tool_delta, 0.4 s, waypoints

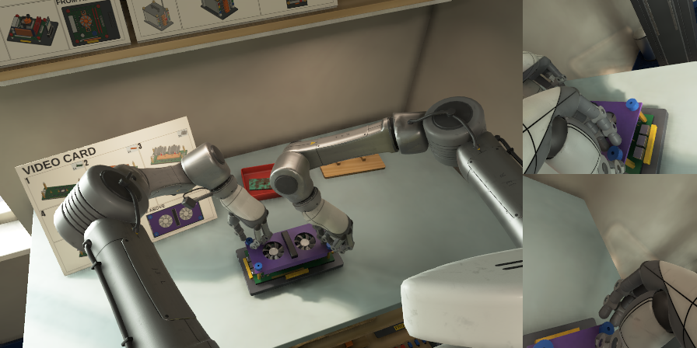R 144 829 568, -1 100 -1, 89 0 -45, 17, tips 16 35 133, 26 68 134, 6 68 135, -11 46 60. L -56 829 583, 0 100 0, -89 0 45, 18, tips 16 -34 134, 26 -67 135, 6 -70 135, -12 -46 61. Base. Camera 1734, -2 72 70, 100 3 0

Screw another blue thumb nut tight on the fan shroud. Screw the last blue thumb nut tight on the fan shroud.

R497499499499500390501t500499500i500500500m500501500r500499502 L504499499500500391506t499502500i500497500m500498500r501502509 B500500500
